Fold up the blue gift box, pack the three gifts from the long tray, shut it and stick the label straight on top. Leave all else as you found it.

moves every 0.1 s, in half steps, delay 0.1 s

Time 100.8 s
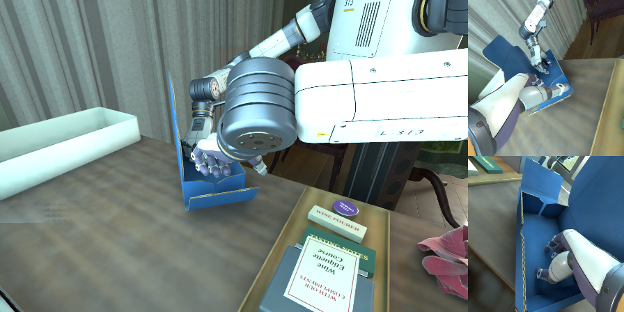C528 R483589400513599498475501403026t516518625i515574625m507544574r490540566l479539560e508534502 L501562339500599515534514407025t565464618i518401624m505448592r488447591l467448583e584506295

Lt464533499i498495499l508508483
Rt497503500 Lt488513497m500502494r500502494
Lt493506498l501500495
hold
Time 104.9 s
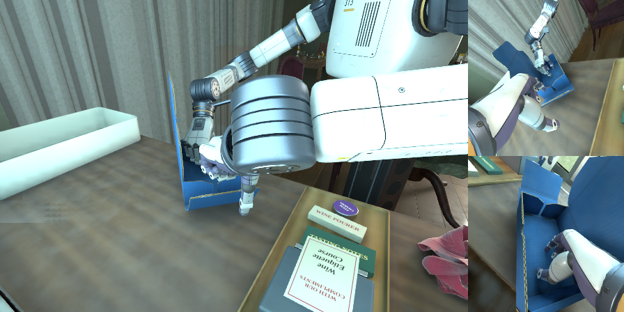C528 R483589401513599497475500403026t515518624i515576625m507544574r490540566l479539560e509535502 L501561335495597524531524408049t515497624i515410625m506456574r490460566l478461560e586507295

Rt497510499i500497500 L495504483508502503500t500498500i500502500
L495506483508502503500t500495500i500506500m500500499r500500499l501500498
L495506483509500503500i500506500m501500500r500499500l501500500
L497506486510502502500t500499500i500501500r500499500
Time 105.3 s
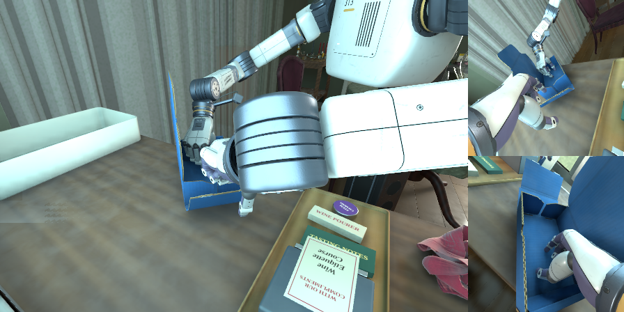C528 R483589401513599497475501403025t515519625i515575626m507544574r490540566l479539560e508534502 L502561332493596529529529409041t515491624i515414626m506456574r490460566l479461560e587508295

L497508486510502502500t500494500i500505500m500500499r500500499l500500499
Rt497511498 L497510486509502503500t500496500i500506500m499500500r500501500l499500500
Ri500497499 L497512486508502503500t500494500i500508500l499500500
L496514488508502503500t500496500l501500500
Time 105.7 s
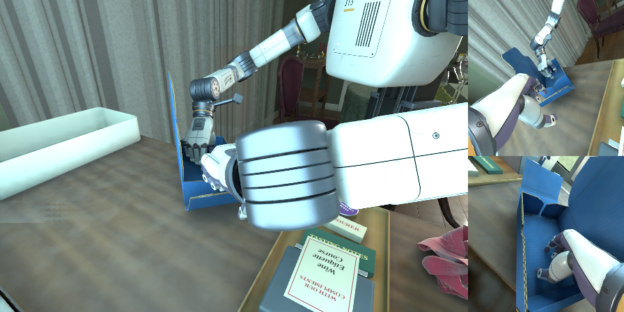C528 R483589401513599497475501403025t515519625i515575626m507544574r490540566l479539560e508534502 L502562330491593535528536411031t515485624i515421626m506456574r490460565l479461559e587510295

L495516492508500503500i500505500l501500500
Rt498511498 L495516492509500503500t500497500
L495516492508502503500t500496500
L496518492508502503500i500504499r500499500
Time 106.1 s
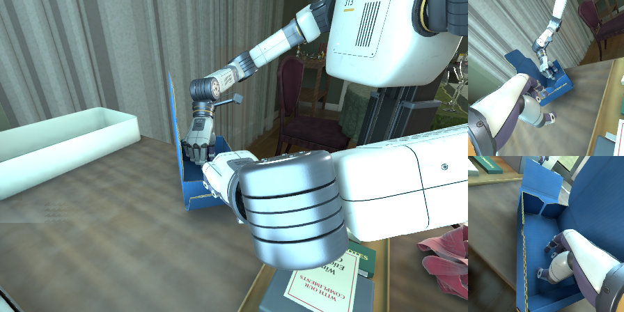C528 R483589401513599498475501403024t515519624i515574625m507544574r490540566l479539560e508534502 L502564328488591540526542413024t515481624i516427626m506456574r490460566l479461559e587513296

Ri501498501 L496514494t500492499i500509498m501500498r500499498l500500499
Lt500498500i500503500m501500500r500499500l500500501
Ri500499501 Lt500501500i499497501m500500501r500500501
Rt498510499 Lt500503500l500500501
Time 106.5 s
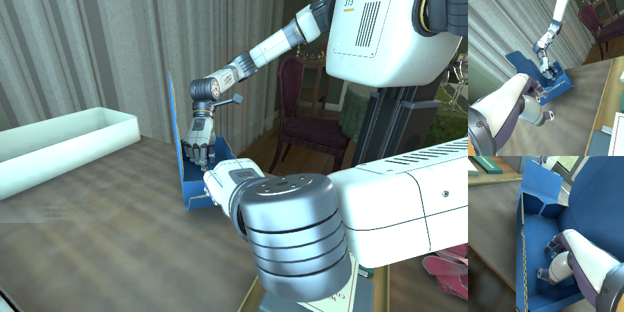C528 R483589400513599497475500403023t515520624i515572625m507544574r490540566l479539560e509535502 L502566327487589543524545414015t515475624i516434624m507457573r490459565l479461559e587514297

hold
Rt499505500i500502500 L494510498502500501500
Rt500502501 L494530500504500499500
Rt500499502i500503501 L493548508506500500500
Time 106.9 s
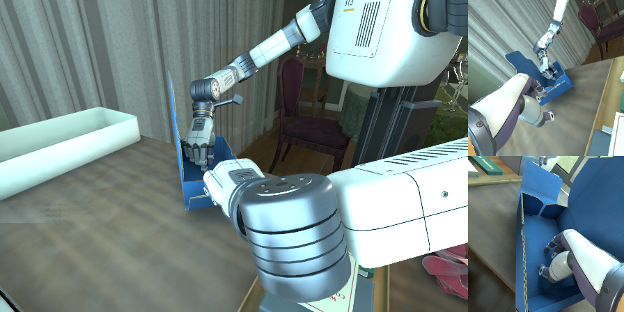C528 R483589400513599495475499403015t513528623i515571625m507544574r490540566l479539560e509535502 L502566327487589543524545414020t515478624i515429626m506457574r490460566l478461560e587514297

Rt500496502i499503501 L489542524e488518510
Rt500493502i499503501 L484522537504500501500t500501501i500498500e490508505
Rt501491502i499504501 L482498544504500501500
Rt501490502i499505501 L483484547506500500500t500504500i500495499
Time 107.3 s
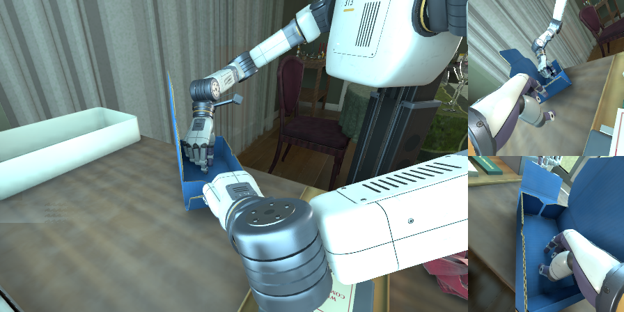C528 R483589400513599496476499403014t513529623i515571625m507544574r490540566l479539560e509535502 L500572333486587547524549416022t515479624i515428626m506457574r490460566l478461560e584518299

Rt501488502i499506501 L482476549508500501500i500496500
Rt502486502 L481478551512500502500t500505500i500495500
Rt502485502i499508501 L483484553514500503500t500505500i500495500
Rt502484501i499508500 L480490554514500503500t500505500i500495500e492530516
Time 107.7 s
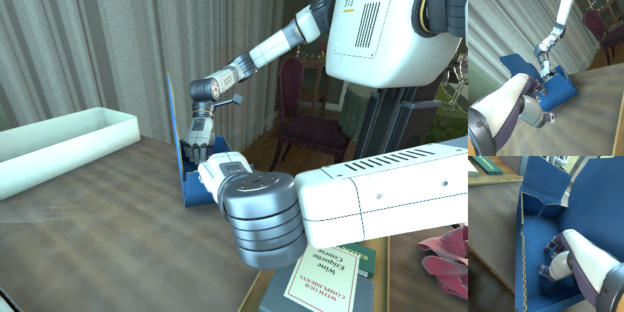C528 R483589400513599496476499403015t514527623i515571626m507544574r490540566l479539560e509535502 L498568342485585551523553419027t515482624i515424626m506457574r490460566l478461560e584519300

Rt503484501i499508500 L479498558514500503500t500504500i500495500e492540523
Rt503485501 L479506556514500503500t500503500i500495500e490544526
Rt503486502 L484514550512500502500
L484518543509500503500t500502500i499496500
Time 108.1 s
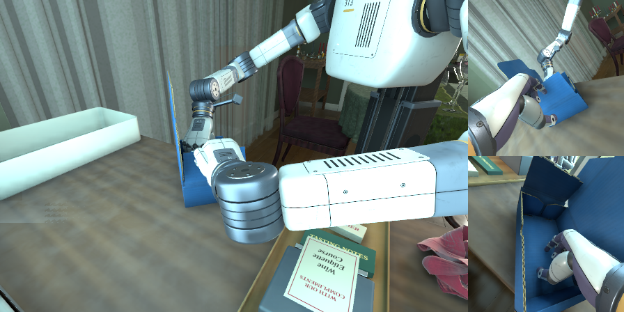C528 R482589400513599496476499403025t514520623i515576625m507544574r490540566l479539560e509535502 L494566353483579559522561424035t515487624i515418625m506457574r490460566l478461560e582526303

Ri499501500 L486522538508500503500
L487524536t500498500i500499500
Rt503494501i500499500 L486524533491500497500t501488499i501511499m500500499r500500499l500500499
Rt502497501i500498500 L486522531475500493500t501477496i502522497m500500497r500500497l501500497
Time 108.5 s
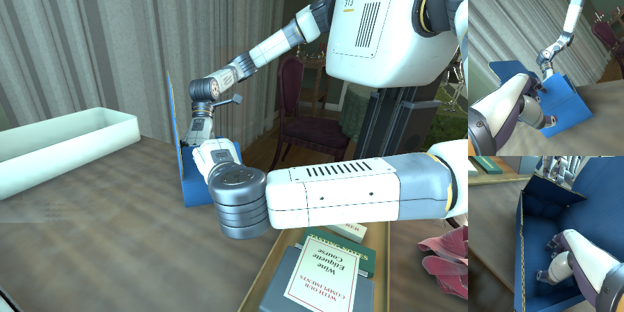C528 R482589400513599497476500403032t515513625i514578625m507544574r490540566l479539560e508535502 L492570362482575563520566427037t515489624i515416625m506457574r490460566l478461560e580531307

Rt502499501 L489518526466500490500t502468492i503533493
Rt502500501i500497500 L491518518462498488500t503470491i504532491m500500497r500500497l501499497
Rt502502500i500496500 L493516514462498488500t500512502i499490502m500500502r500500502l500500502
Rt502503500i501495500 L493518519461500490500t499515503i497480505r500500502l500500502
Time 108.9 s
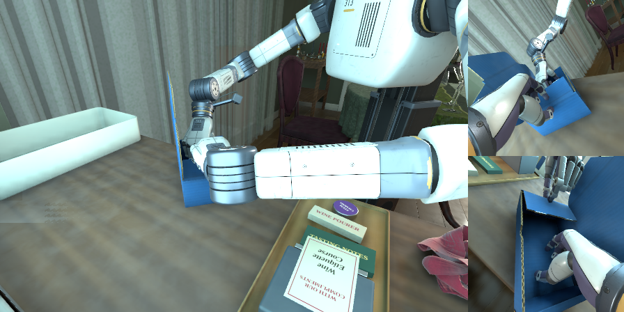C528 R482589400513599498476501403034t515512625i514578625m507544574r490540566l479539560e508534501 L491573365487588546524548416005t516469622i517442621m506457571r490460563l479461557e577527306

Rt502505500 L493522519459502489500t499518503i497475505
Rt502506500i501494500 L492520510460500487500t499505502i498489502r500500501l500500501
R505536508t501507500 L495516502462500488500t500497500
Rt501507500i500494500 L495516502464500489500t500493500i500502500
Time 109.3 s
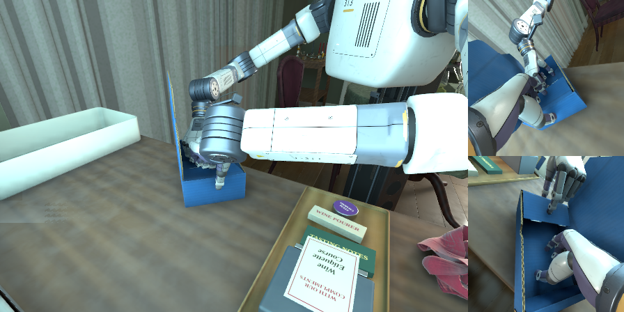C528 R482589400513599497476500403031t516514625i515577626m507544574r490540566l479539560e508535502 L490576368494598521527522406031t515485625i514420626m506457574r490460565l479461559e571520306

Rt501509500 L495518502465500491500i500508499
Rt501510499i500494499 L495518502469500491500t500491498i501510498
Rt501511499 L496518501471500492500t501491498i502511498m500500499r500500498l500500499
Rt501511499 L494520498473500492500m500500498l500500498
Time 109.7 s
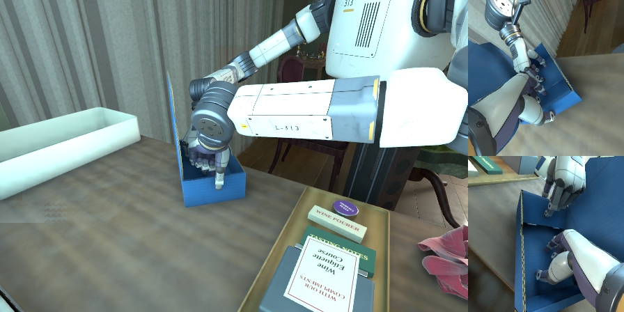C528 R482589400513599497476500403029t516515625i515575626m507544574r490540566l479539560e508535502 L490579368500600498527498404022t515477625i514424626m506457574r490460566l479461560e564515308

L496520501473500492500i501507499e469478516
Rt500508500 L496520499475500493500m500500498r500499499
Ri501498500 L497516497485500495500t500494499i500505499r500499499l501499499
Rt499506500 L499512496t500493499i500505500m500500499r500499498
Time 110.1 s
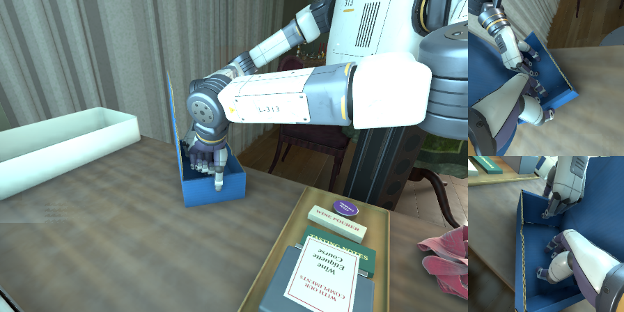C528 R482589400513599497476500403022t516521624i515572625m507544574r490540566l479539560e508535502 L490581367505598479527478406014t516473623i515430624m506457572r490460564l478461558e558511311

Rt499504500i501498500 L498508493t500492499i500506500m500500499l500500499
Rt498502500i500499500 L498506493t501491498i501507499l500500499
Rt498501501 L498504493t501490498i501509498m500499499l500500499
Rt498499501 L498502493t501490497i501511497r500500499
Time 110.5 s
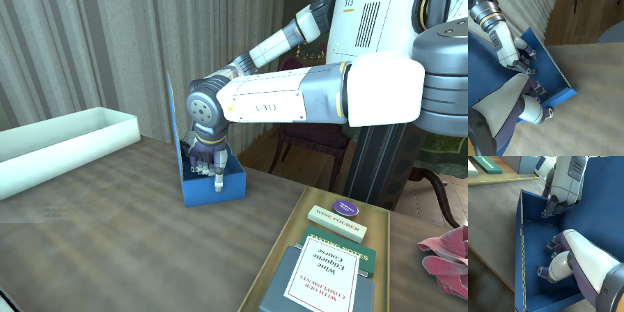C528 R482589400513599496475500403019t516524624i515572625m507544574r490540566l479539560e508535502 L491582366506597477527476407009t515469623i515433625m506457570r490459562l479460557e557511311

Ri500500501 L499502491t501489497i502513497m500500499l500500499
Rt497497501 L498500493t501489497i502514497m500500499
Rt497496502i500501501 L498500493t502488497i503516496r499500499l500500499
Rt497495501 L498498493t502488496i503518495m500500499
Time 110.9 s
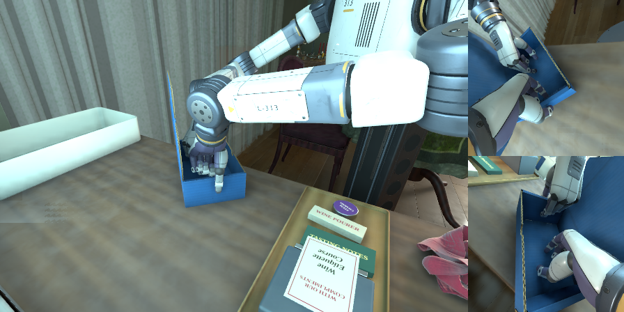C528 R482589400513599496475500403019t516524624i515572625m507544574r490540566l479539560e509535502 L491582365506597477527476407006t515466623i515432625m506456569r490459561l479460556e558510310

Rt497494501 L498498495t502487496i503520494
Rt496493501i500503500 L498498495t502486495i503521493m500500499r500499499l500500499
Rt496492501 L498496495t502485495i503522493
Rt496492501i500504500 Lt502484494i503523492m500500499l501499499
Rt496491501i500504500 L495494496t502484494i503525492r500500499
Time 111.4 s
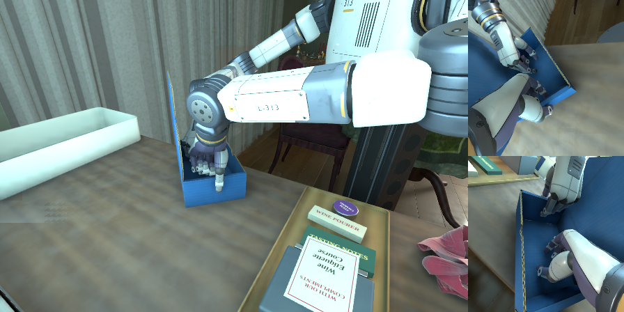C528 R483589400513599496475500403019t516524624i515572625m507544574r490540566l479539560e508535502 L491582365506597477527476407005t516464623i516432625m506456568r490458560l478460554e558510310

Rt496490501i500504500 L495494496t502483493i504526491m500500499
Rt496489501i500505500 Lt502481492i504527490r500500499l500500499
Rt496489501 Lt502480492i504528489m500499499
Rt496488501i500504501 Lt502479491i504530488r500500499
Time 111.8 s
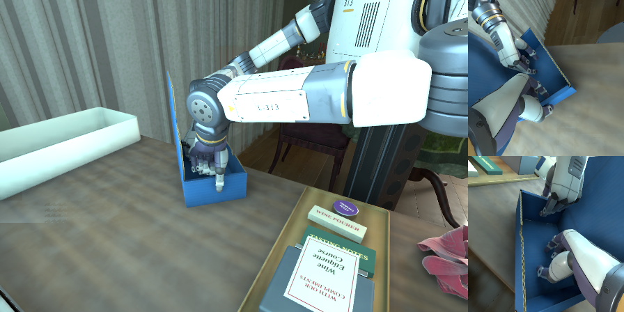C528 R483589400513599497475500403021t516523624i515574625m507544574r490540566l479539560e508535502 L491582365506597477527476407005t517464623i517432625m506456567r490458559l479459554e558510310

Lt503478491i505530488m500499499
Rt496487501 Lt503476490i506530488m500500499
Rt495487501 Lt503476489r500499499l500499499
Lt503474488i505523490
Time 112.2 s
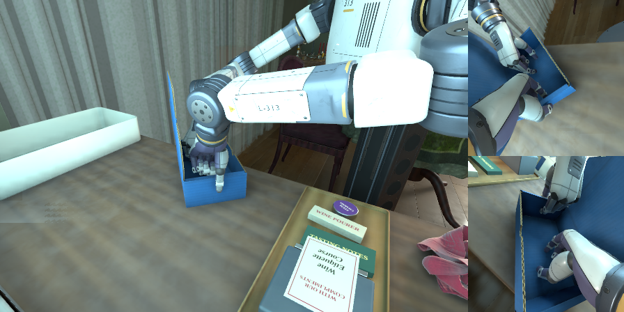C528 R483589400513599496475500403022t515522624i515574625m507544574r490540566l479539560e508535502 L492582364507597477527476407000t517461622i516442623m506455565r490458558l478459553e558510310

Rt495486502i499504501 L496496499508500503500t502475489m500500499r500499498
L499498496519500505500t502480491i504519492l500500499
Rt495485501 L503498492531500507500t501483493i503516494m500499498
Ri500502500 L501500492537500509500t501486494i502514494
